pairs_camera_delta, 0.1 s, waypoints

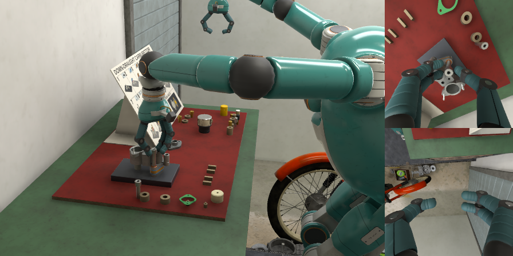R 106 -407 1779, -3 92 39, -98 -10 16, 42, tips 0 -30 129, 12 29 130, -12 29 130. L -103 58 1133, -2 92 39, -77 23 -59, 21, tips 0 20 146, 12 -18 147, -12 -19 147. Base. Camera 610, 2 -92 -39

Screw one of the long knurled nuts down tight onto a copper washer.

R: position x=+0 y=+0 z=-1 rotation rx=-0.6 ry=+0.6 rz=+0.1 grip=-1 thumb thumb_x=+0 thumb_y=+0 thumb_z=+0 index index_x=+0 index_y=+0 index_z=+0 middle middle_x=+0 middle_y=+0 middle_z=+0 | L: position x=+2 y=-1 z=+3 rotation rx=+1.4 ry=-49.0 rz=-20.7 grip=-1 thumb thumb_x=+0 thumb_y=-1 thumb_z=+0 index index_x=+0 index_y=+0 index_z=+0 middle middle_x=+0 middle_y=+0 middle_z=+0 | base forward=+1 left=+0 turn_left=+0.0
